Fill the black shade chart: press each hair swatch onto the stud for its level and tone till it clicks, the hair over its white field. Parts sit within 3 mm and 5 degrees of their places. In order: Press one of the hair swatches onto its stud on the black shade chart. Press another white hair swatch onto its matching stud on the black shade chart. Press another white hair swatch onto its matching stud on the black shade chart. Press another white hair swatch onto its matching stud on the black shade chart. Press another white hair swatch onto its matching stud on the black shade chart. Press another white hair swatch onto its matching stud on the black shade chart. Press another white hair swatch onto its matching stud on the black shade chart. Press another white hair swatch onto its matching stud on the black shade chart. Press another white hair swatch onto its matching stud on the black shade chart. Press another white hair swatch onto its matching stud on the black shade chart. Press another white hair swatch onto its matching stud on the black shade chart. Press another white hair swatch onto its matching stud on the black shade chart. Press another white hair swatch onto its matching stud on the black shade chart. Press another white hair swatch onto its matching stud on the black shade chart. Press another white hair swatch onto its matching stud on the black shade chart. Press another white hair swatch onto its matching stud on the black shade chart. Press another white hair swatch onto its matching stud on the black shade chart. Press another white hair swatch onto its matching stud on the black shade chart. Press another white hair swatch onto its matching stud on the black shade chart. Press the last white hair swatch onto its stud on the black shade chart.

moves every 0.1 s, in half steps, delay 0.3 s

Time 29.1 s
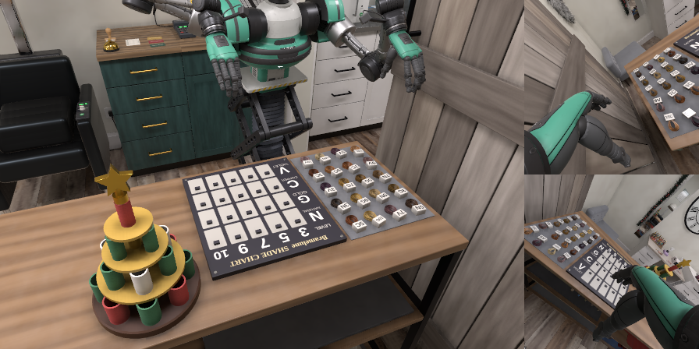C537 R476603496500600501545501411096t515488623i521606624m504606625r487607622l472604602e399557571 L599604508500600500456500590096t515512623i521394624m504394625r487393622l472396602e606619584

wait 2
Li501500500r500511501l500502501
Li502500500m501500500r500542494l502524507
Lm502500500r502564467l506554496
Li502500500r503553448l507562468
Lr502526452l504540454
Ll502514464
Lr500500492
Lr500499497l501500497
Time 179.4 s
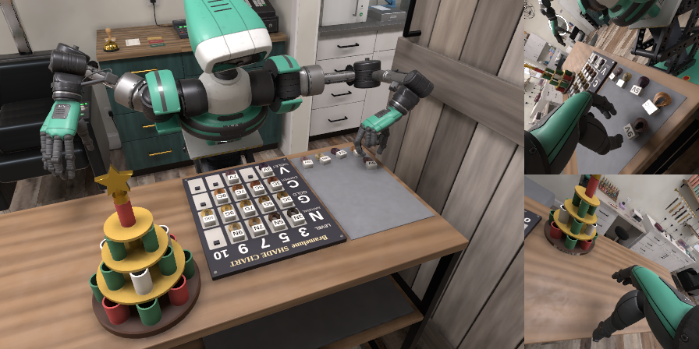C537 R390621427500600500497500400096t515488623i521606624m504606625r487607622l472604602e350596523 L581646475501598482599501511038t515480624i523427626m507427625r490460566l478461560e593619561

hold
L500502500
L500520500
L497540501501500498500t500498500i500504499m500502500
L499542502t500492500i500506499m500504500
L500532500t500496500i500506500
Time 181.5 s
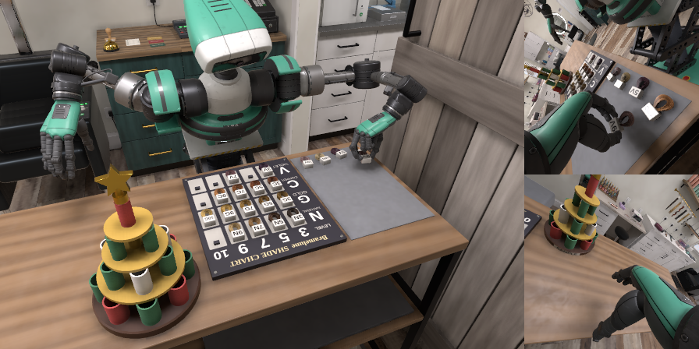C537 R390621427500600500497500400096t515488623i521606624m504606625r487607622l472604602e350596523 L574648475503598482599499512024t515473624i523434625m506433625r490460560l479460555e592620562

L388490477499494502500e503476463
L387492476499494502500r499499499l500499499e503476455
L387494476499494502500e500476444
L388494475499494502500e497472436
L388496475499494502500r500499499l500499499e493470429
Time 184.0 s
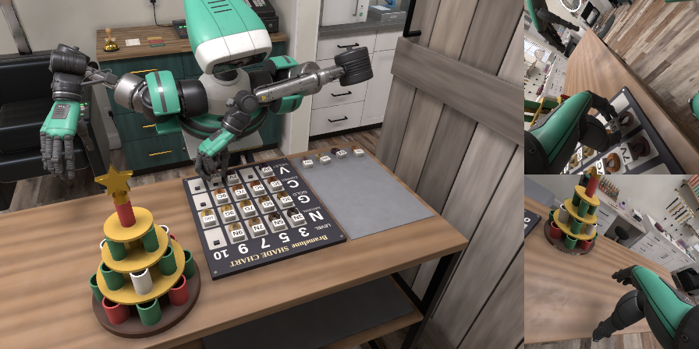C537 R390622427500600500497500400096t515488623i521606624m504606625r487607622l472604602e350596523 L467650452507598484594499534024t515473624i523435625m506434625r490457556l478459551e564590498

L500512496
L500514500
Le499494502
L500504500
hold
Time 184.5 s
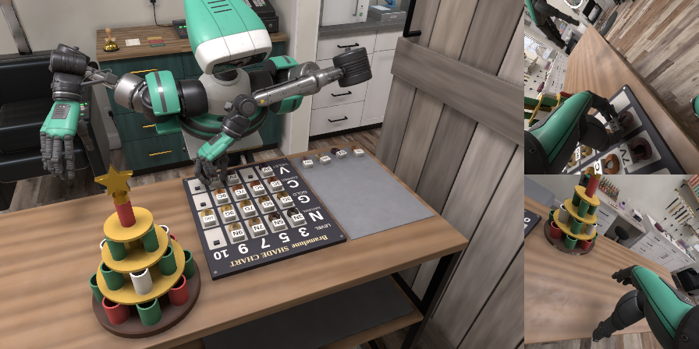C537 R390622427500600500497500400096t515488623i521606624m504606625r487607622l472604602e350596523 L466653450507598484593499537023t515473624i523435625m506434625r490457556l478459551e563590497

hold
Lt501489498i499506499m500504499
L500502500t500496500i500502500m500501500
L500500500t500501500i500499500m500499500
Lt500501500m500499500
L502500501t500502500i500498500m500498500
L500496500t500502500i500497500m500497500
L498482499500500496500t500505500i500494500m500495500r500501501l500501501
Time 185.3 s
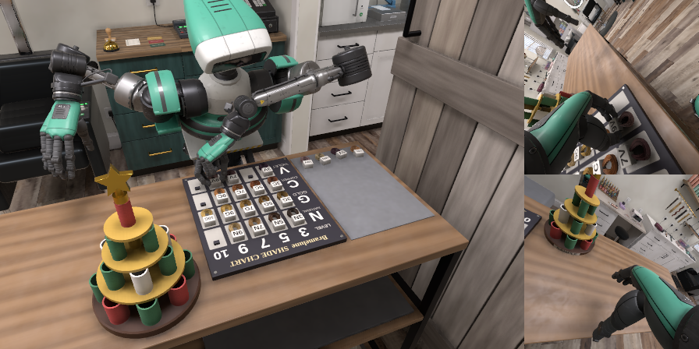C537 R390622427500600500497500400096t515488623i521606624m504606625r487607622l472604602e350596523 L466653450507598484593499537026t514474625i523434626m506433625r490457556l478459551e562589497

L501470498502500492500r500500503l501502503
L518472501505500487500r500501504l501502505
L533482503506500485500t501501500r500503504
L533496503505500487500r500502506
L522506501503500490500l500500502
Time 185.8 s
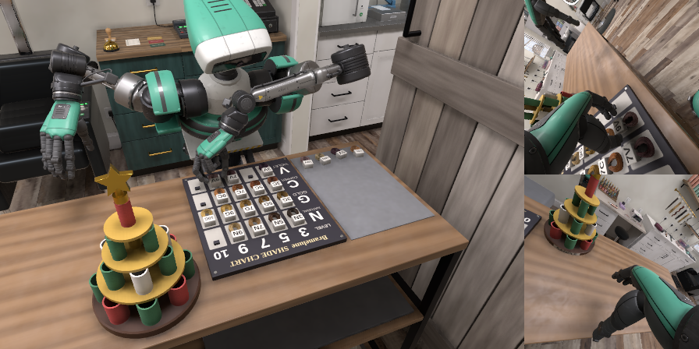C537 R390622427500600500497500400096t515488623i521606624m504606625r487607622l472604602e350596523 L467649450511598485593495537036t514479625i523428626m506428625r490458558l478460553e561588497

L512514500r500500504
L503520499l500500502
L502530501e498502496
L502542501r500500501l500500502
L506540501i501496501
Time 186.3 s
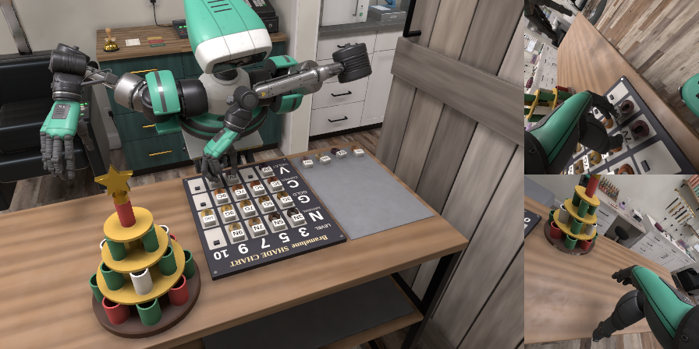C537 R390622427500600500497500400096t515488623i521606624m504606625r487607622l472604602e350596523 L473649451519597488592486536037t515480625i523428625m506428625r490460565l478461557e562588499

Li502494502
L511536502i503491503
Li503490504
L510530503i503489504
L510504503i503488505
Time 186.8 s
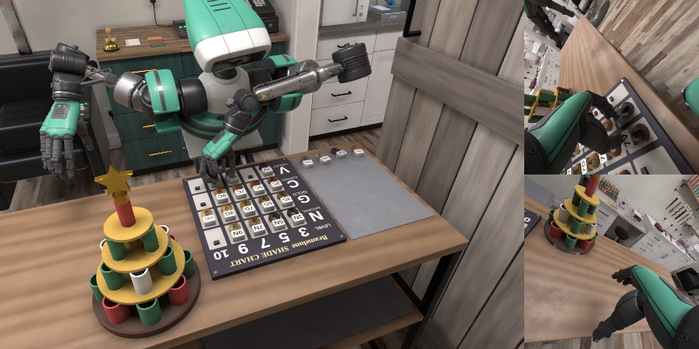C537 R390622427500600500497500400096t515488623i521606624m504606625r487607622l472604602e350596523 L472651450516598487593489536034t515480625i522433622m506428625r490460566l478461559e562588498

L514476504i504487504
L533464515
L555460525498504499500i501499500e546498548
L578472538498506503500i498505499e569514568
L592484541499506506500i498507498e579530580
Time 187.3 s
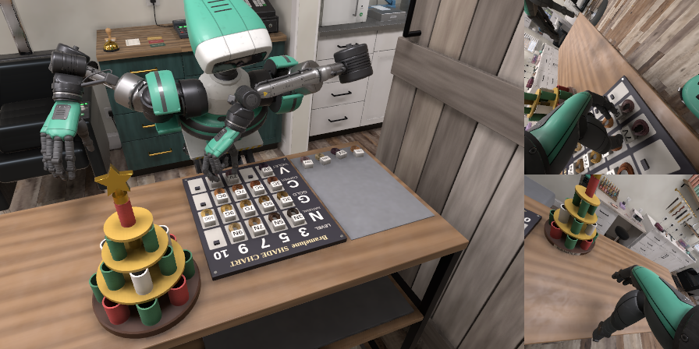C537 R391622426500600500497500400096t515488623i521606624m504606625r487607622l472604602e350596523 L474647451519598488592487536040t515480625i526421627m506428625r490460566l478461559e563588499

L599492541500508504500e577544586
L599496541500508504500i499502499e569548593
L598500542500508504500
L599502545500506504500
L599506545501506505500
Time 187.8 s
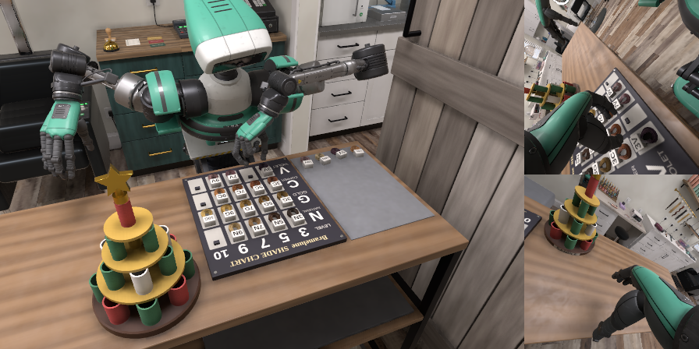C537 R391622427500600500497500400096t515488623i521606624m504606625r487607622l472604602e350596523 L496642461514598485595491531037t515480625i524427625m506427625r490460566l478461559e580594517

L598508542500508507500
L594512540499508506500
L586516538500506504500
L568520530501506503500
L548522521501506503500
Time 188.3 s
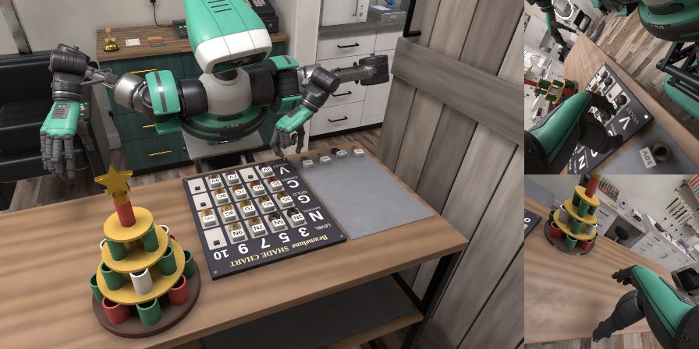C537 R390621427500600500497500400096t515488623i521606624m504606625r487607622l472604602e350596523 L521643472507598483597498525037t515480625i524427625m506427625r490460566l478461559e593610544

L525516510
hold
hold
L500500500
L502502501
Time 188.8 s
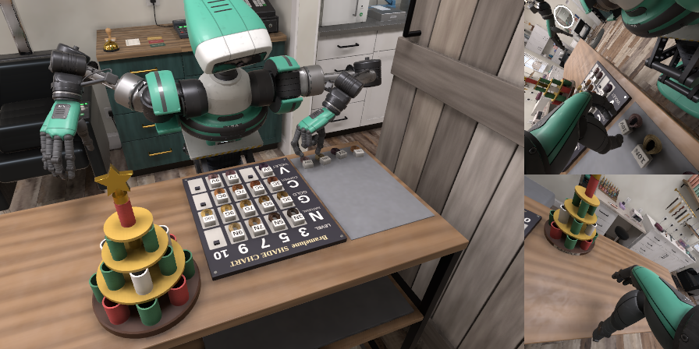C537 R390621427500600500497500400096t515488623i521606624m504606625r487607622l472604602e350596523 L534647478503598482598501520037t515480625i524427625m506427625r490460566l478461559e593618561

L502520501
L500538500t500496499i500502500m500502500
L498540499t500494499i500508500m500504500
L500532500i500504500
L499518502t500496500i500504500m500504500
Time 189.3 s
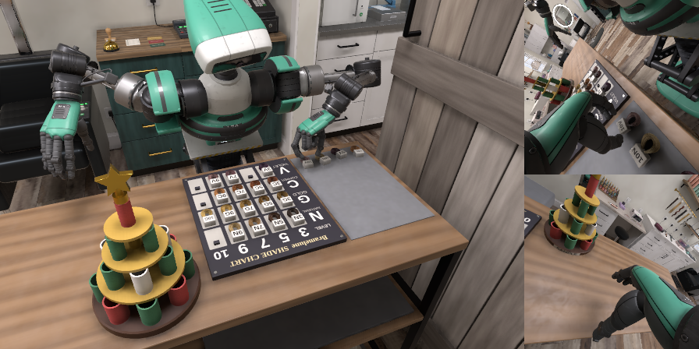C537 R390622427500600500497500400096t515488623i521606624m504606625r487607622l472604602e350596523 L535650478503598483598501520037t515480625i524427625m506428625r490460566l478461559e593619561

Lt500497500i500504500m500504500
L500500500m500504500
Lt500499500i500501500m500500499
L500500500501500498500t500494499i499501499m500501499r500500498l501500499
Lt501492498i499502499m500502499r500500497l501499497
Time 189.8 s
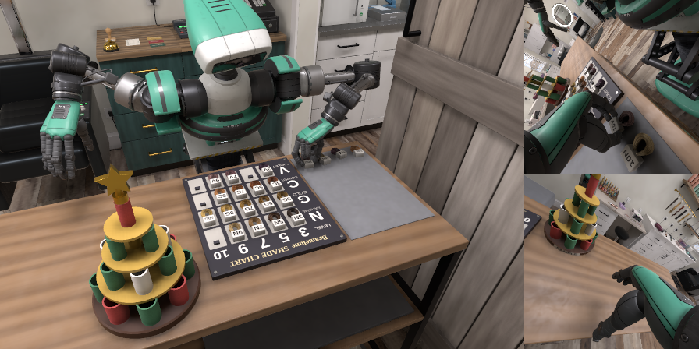C537 R390621427500600500497500400096t515488623i521606624m504606625r487607622l472604602e350596523 L534656478503598483598501520026t515474624i524433625m506433625r490460566l478461559e592620562

hold
L500496500t501493498i500504499m500504499r500500497
L500482500r500500497l500500498
L496468500l500500498
L475462491500498500500t500493499r500500497l500500498
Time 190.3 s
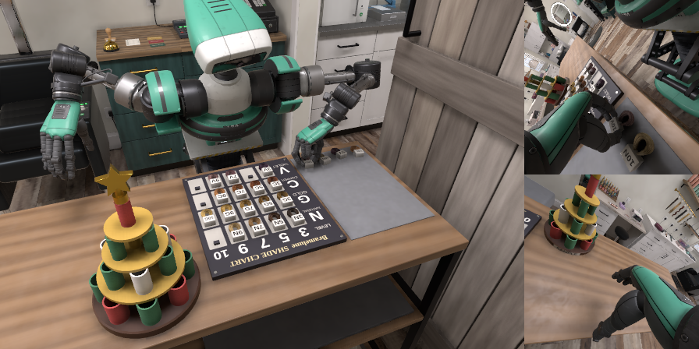C537 R390622427500600500497500400096t515488623i521606624m504606625r487607622l472604602e350596523 L534656478504598483598500520024t515472624i523433625m506433625r490460563l479460556e593620562

L449464480r500500497l500499498e506470453
Re498502499 L425474470500496500500e502458432
L410480464r500499498l500499498e499452418
L404486463499496502500
L402486462499494502500
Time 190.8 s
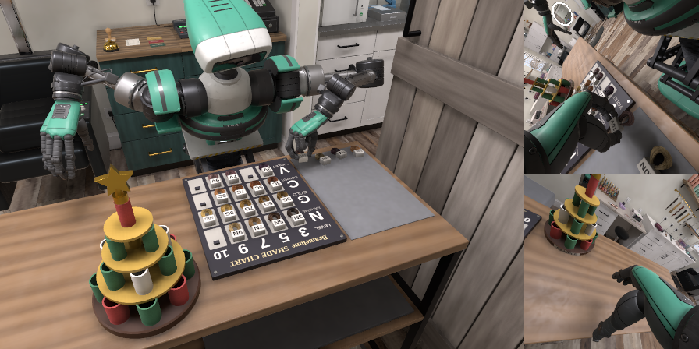C537 R391621427500600500497500400096t515488623i521606624m504606625r487607622l472604602e350596523 L527648475504598483598500521024t515473624i524434625m507433625r490460559l479459554e593617556

L401490464r499499499l500499499
L401492464499496502500e461450404
L401494464499496502500e452450408
L401496464499494502500t501493498r500499499e444452413
L402498462e438460416
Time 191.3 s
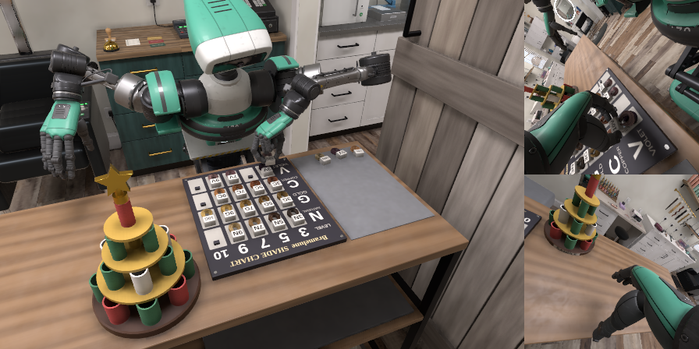C537 R390621427500600500497500400096t515488623i521606624m504606625r487607622l472604602e350597522 L502645465505599484597499525024t515473624i524434625m507433625r490459557l478458552e590604531

L402500462497496501500e429462420
L402504462497496501500e423466426
L402506462499494502500e419470433
L409512466e418478441
L420516470499496502500
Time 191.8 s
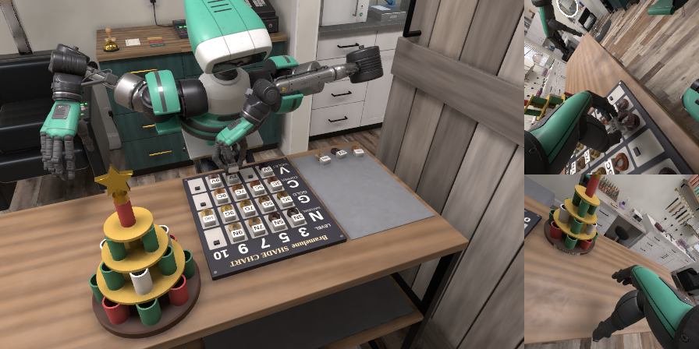C537 R390622427500600500497500400096t515488623i521606624m504606625r487607622l472604602e350596522 L476644455506599484595499530024t515473624i524434625m507433625r490458556l478458551e574592508

L443522479497496501500
L464522486497496501500
L485514494
hold
L501500498
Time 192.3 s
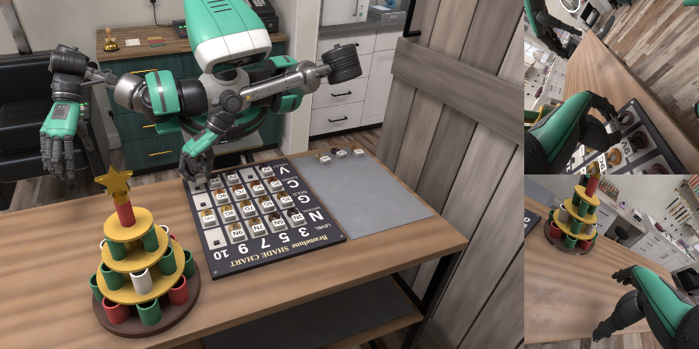C537 R390622426500600500497500400096t515488623i521606624m504606625r487607622l472604602e350596522 L456649448507598484594499533024t515473624i524434625m507433625r490458556l478458551e554587493

hold
Lt501491498i499505499m499504499r500499500
L499502497t501488497i499506499m499506499
L497506494500498500500t501487497i499507499
L496510491m500506498
L498510492t501487497r500500499
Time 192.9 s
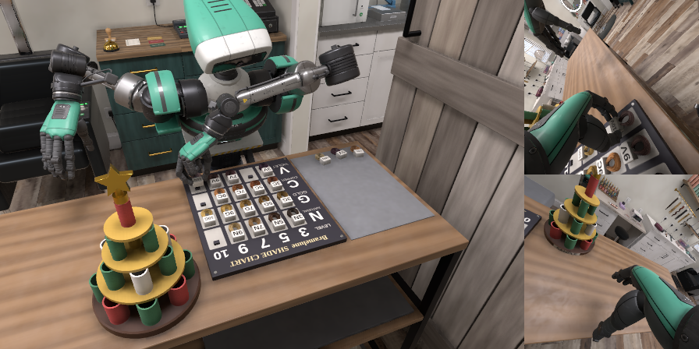C537 R390622427500600500497500400096t515488623i521606624m504606625r487607622l472604602e350596522 L455650447507598484594499534024t515473624i524434625m506433625r490458556l478458551e552587492

L499514497i499507498m500507498
L501514503m500506498
L501512503
hold
hold
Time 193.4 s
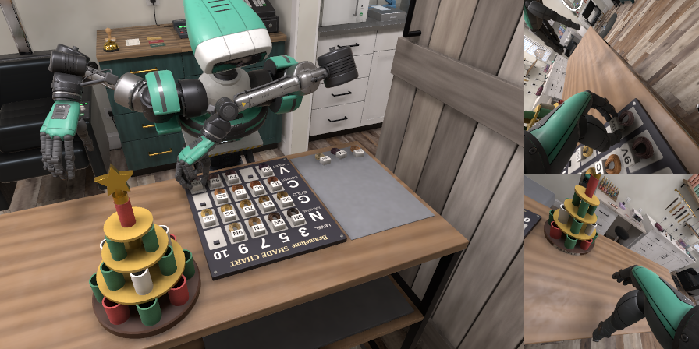C537 R390622427500600500497500400096t515488623i521606624m504606625r487607622l472604602e350596522 L454652445507598484594499535023t515472624i523434625m506434625r490457556l478458551e551588491

Lt500493498i500503499m500503499
L500502500t500499500i500499500m500500501
Lt500501500m500499500
L500500500t500501500i500498500m500498500
L500498500t500502500i500498500m500498499
L500494500t500503500i500497500m500497500
L500482500502500497500t500505500i500495500m500495500r500500503l501502502
L503470499502500492500t500504500r500501504l500501503
L518472501505500487500t500502500r500502507l501502505
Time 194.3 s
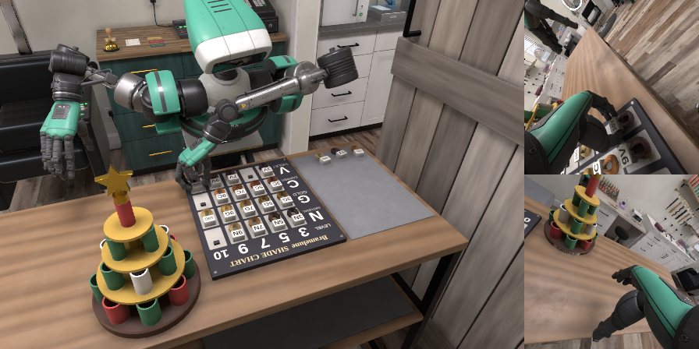C537 R390622427500600500497500400096t515488623i521606624m504606625r487607622l472604602e350596522 L454653446507598484594499535028t515475624i523432625m506432625r490457556l478458551e551588491

L531482502505500484500r500501504l500501503e501486510
L531496502505500487500r500500504l501502504e501486510
L522504501503500490500r500500502e502496504
L511512502r500500502l501501503e499504497
L502520501r500500502l500500502e498504496
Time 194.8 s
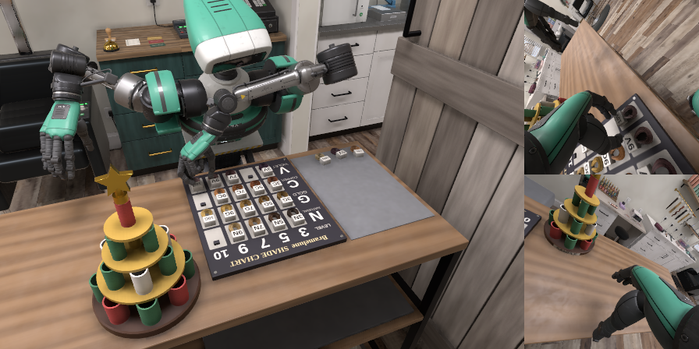C537 R390622427500600500497500400096t515488623i521606624m504606625r487607622l472604602e350596522 L459648446516598487593489535037t515479624i523427625m506427625r490459562l478460556e551586492

L500530500r500500502
L502542501i501498501
L504542500i501495502r500501501
Li502493503
Li502490504
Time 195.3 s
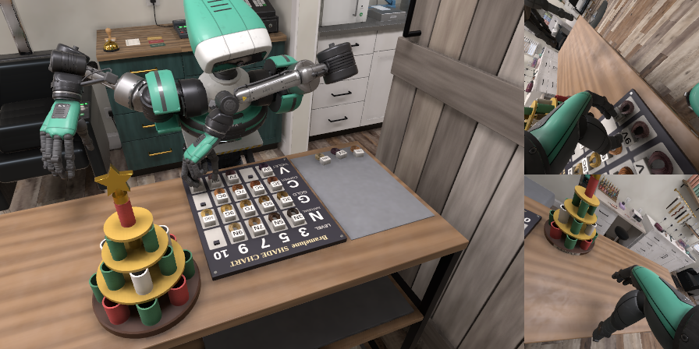C537 R390621427500600500497500400096t515488623i521606624m504606625r487607622l472604602e350596522 L460650446517598487593488535034t515479624i523432623m506427625r490459565l479461559e551586492

Li503488504
L511532502i503487504
L511506502i503485504
L514476504i503485504
L535464515i503486503e524484526
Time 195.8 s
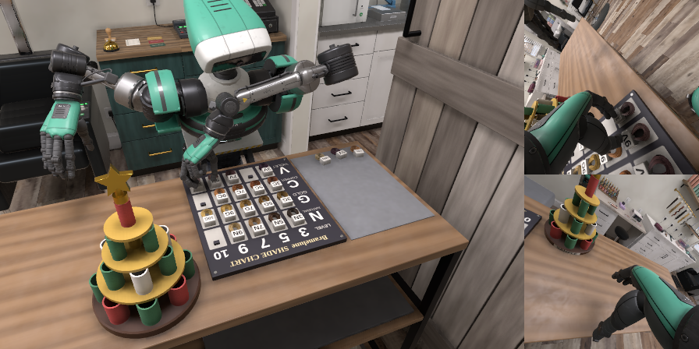C537 R390622427500600500497500400096t515488623i521606624m504606625r487607622l472604602e350596522 L460651446516598487593490535033t515479624i523434623m506427625r490460566l479461559e551587492

L560462528498498499500i501498500e552484546
L584472539499496502500i499507499e577500558
L599484541498496503500i498509498e587514569
L603492541e590524577
L602496543500498504500e585532586
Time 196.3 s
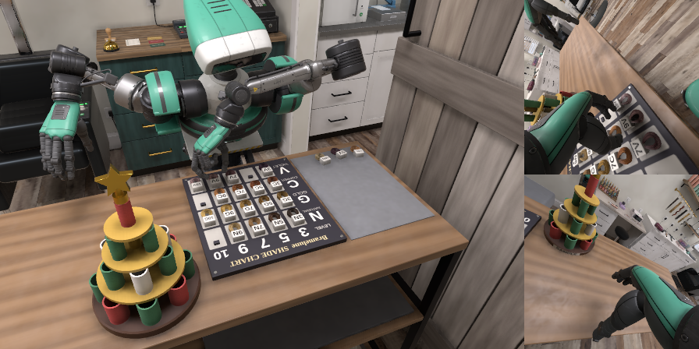C537 R390622426500600500497500400096t515488623i521606624m504606625r487607622l472604602e350597522 L469644450518598488593488536041t515479624i526419627m506427625r490460566l479461559e557585497

L602496543500496504500e578540593
L604498544501496503500e569544600
L604500544501496503500
L604502544500496504500
L604504544498496503500
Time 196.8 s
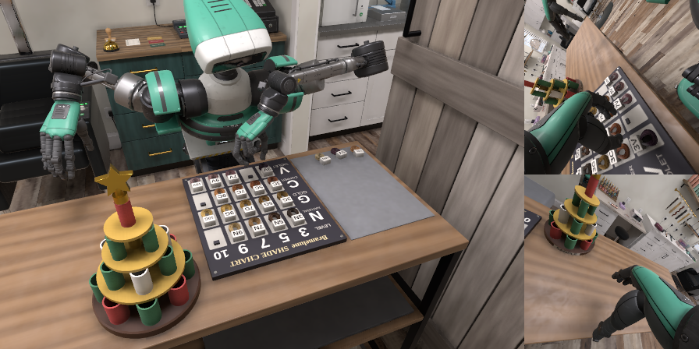C537 R390622427500600500497500400096t515488623i521606624m504606625r487607622l472604602e350596522 L496642461514598486592492539037t515479624i524427625m506427625r490460566l479461559e580592519

L604506544499496502500
L604508544501496503500
L604508544501498503500
L601510542501498503500
L594514538500496504500
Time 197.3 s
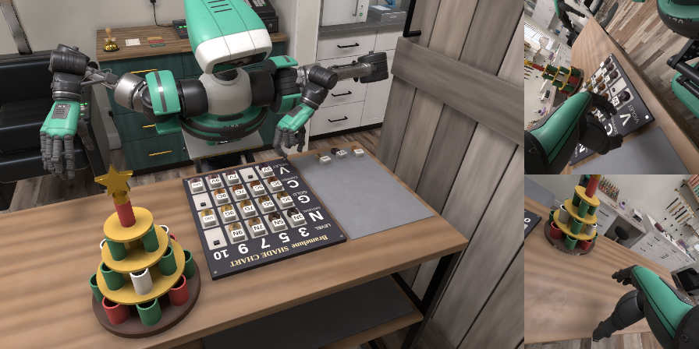C537 R390621427500600500497500400096t515488623i521606624m504606625r487607622l472604602e350597522 L523643472511598485591497542037t515479624i524427625m506427625r490460566l479461559e593609548

L574518531
L553520521499498502500
L526514510500498500500
hold
hold
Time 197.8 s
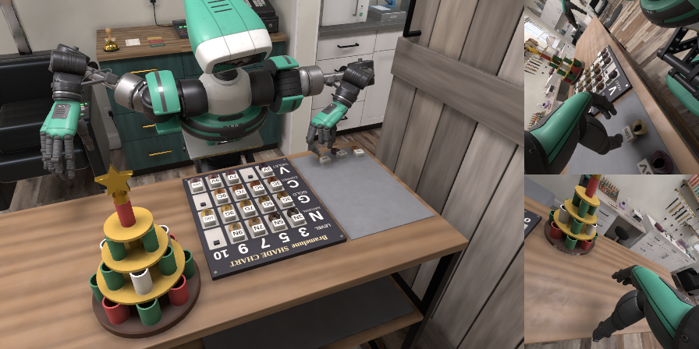C537 R390621427500600500497500400096t515488623i521606624m504606625r487607622l472604602e350596522 L546646482507598484590501544037t515479624i524427625m506427625r490460566l479461559e590623572

hold
L502520501
L502538501501500498500t500498500i500502500m500502500
L500542500t500496500i500504500m500505500e494512506
L500532500i500504500e495512504
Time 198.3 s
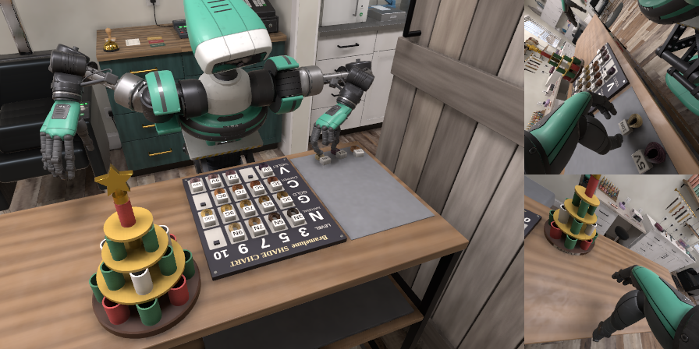C537 R390622427500600500497500400096t515488623i521606624m504606625r487607622l472604602e350596522 L548648483507598484590501544037t515479624i524427625m506427625r490460566l479461559e589625575

L500518500t500496500i500504500m500505500
Lt500496500i500504500m500505500
Lt500496500i500504500
Lt499500500i499500500m500499500
Lt500495499i499501500m500501499r500500499l500500499
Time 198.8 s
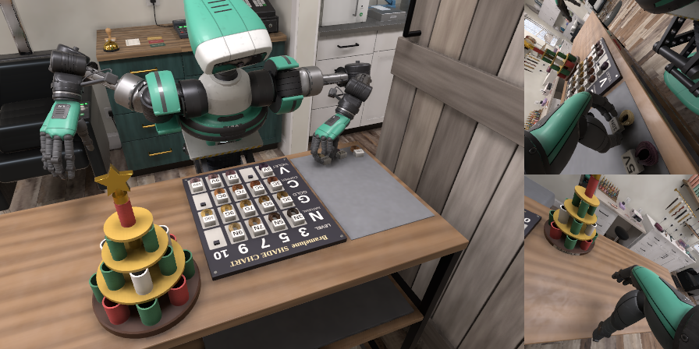C537 R390621427500600500497500400096t515488623i521606624m504606625r487607622l472604602e350597522 L548656483508598484590500544027t515475624i524432625m506433625r490460566l479461559e588627576

Lt501491498i499502499m500503499r500500497l501500497
L500496500t501492498i500503499m500504499
L500482500t501492498i500505499m500505499r500500497
L498466496r500500497l501499497
L481464477502502501500
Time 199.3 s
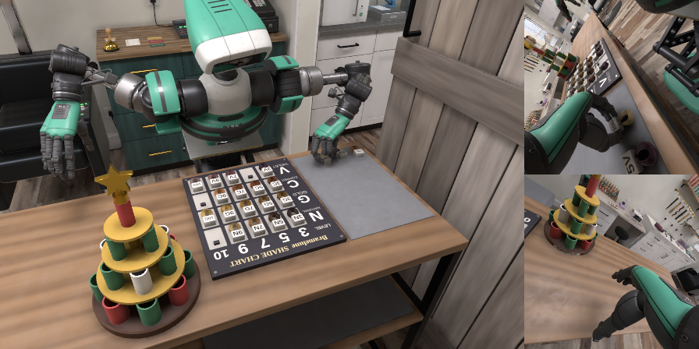C537 R390622427500600500497500400096t515488623i521606624m504606625r487607622l472604602e350597522 L548656483508598484590500544025t515473624i523433625m506434625r490460564l479461558e588627576

L461468455r500500497
L443476435500502500500r500500497l500500498
L431482423
L427486419500504500500r500499497l500500498e506438393
L426488416497504501500
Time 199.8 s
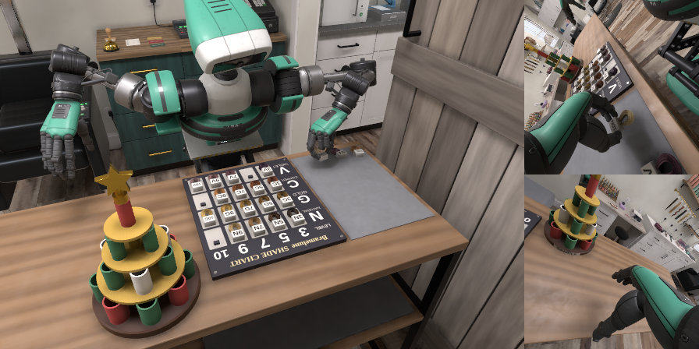C537 R390621427500600500497500400096t515488623i521606624m504606625r487607622l472604602e350597522 L543648476508599485590500544024t515473624i524434625m507434625r491460560l479460554e591622568

L428490417497504501500
L427492419r499499499l500499499
L428494417499502502500e469462397
L426496416497504501500e458460400
L428496417r500499499l500499499
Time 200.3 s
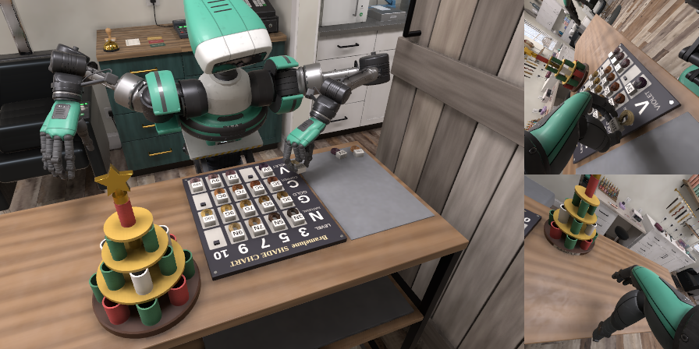C537 R390622427500600500497500400096t515488623i521606624m504606625r487607622l472604602e350596522 L524645455507599485591499541024t515473624i524434625m507434625r491459557l479460552e592607540

L428496417497502501500
L428498417499502502500
L429500415498504499500e434492414
L429502415498504499500e429496420
L428502417e424502424
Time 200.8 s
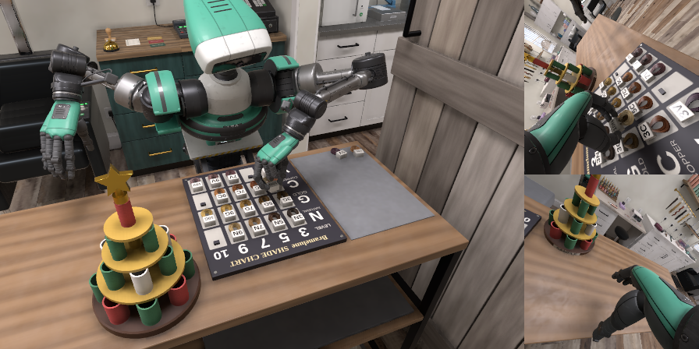C537 R390622427500600500497500400096t515488623i521606624m504606625r487607622l472604602e350596522 L504644433507599485592500538024t515473624i524434625m507434625r490458556l478458551e580599513

L430506418497502501500e420510431
L430508418497504501500e413518434
L435512424e412524440
L442516432e417526452
L460518449497502501500e436520468
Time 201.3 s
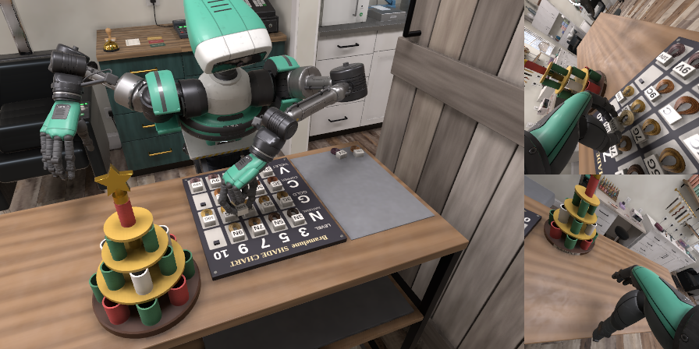C537 R390622427500600500497500400096t515488623i521606624m504606625r487607622l472604602e350596522 L485645411506599485593499535024t515473624i524434625m507434625r490458556l478458551e560599491

L475522467
L491516483
hold
hold
hold
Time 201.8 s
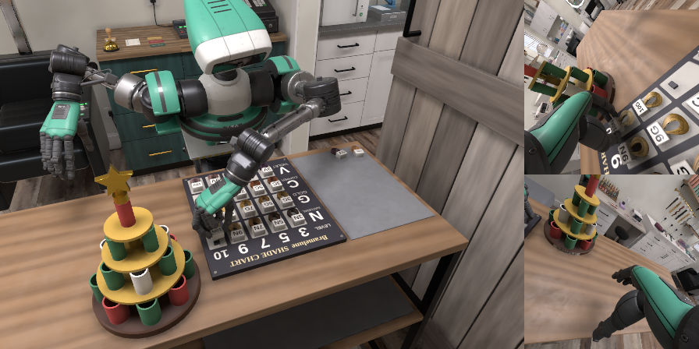C537 R390622427500600500497500400096t515488623i521606624m504606625r487607622l472604602e350597522 L473650397506599485594500534024t515473624i524434625m507434625r490458556l478458551e541605479

hold
L501500498
L500500496500502500500t501488497i499505498m499507497r500499500
L501504494500506500500t501487497i499506499
L501506491t501486497m499508497
L499508490i500506499
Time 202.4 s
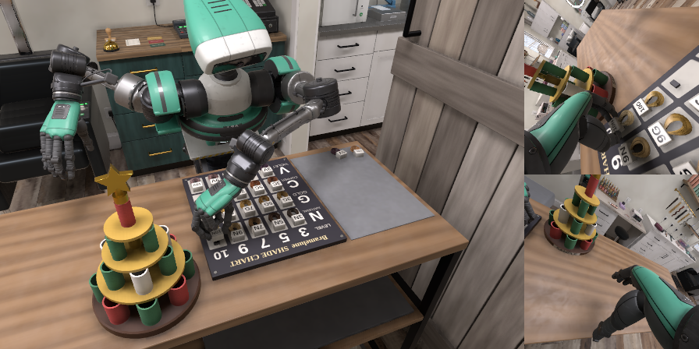C537 R390622427500600500497500400096t515488623i521606624m504606625r487607622l472604602e350597522 L473650397506599484594500534024t515473624i524434625m507434625r490458556l478458551e540605479

L499510495
L500514500
L501514503
hold
hold
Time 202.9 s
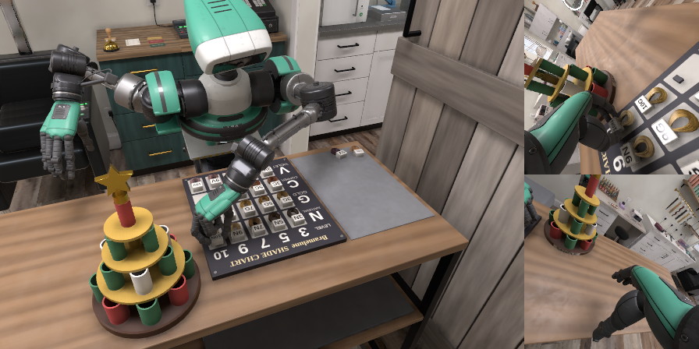C537 R390622427500600500497500400096t515488623i521606624m504606625r487607622l472604602e350597522 L473652395505599484595500531023t515473624i524434625m506435625r490457556l478458551e538607478

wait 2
Lt501493498i499503499m500503499
L501502498t501500500i500501500m500501500
L501500498t500501500i500499500m500499500
Lt500502500i500498500m500498500
L500498500t500502500i500497500m500497500
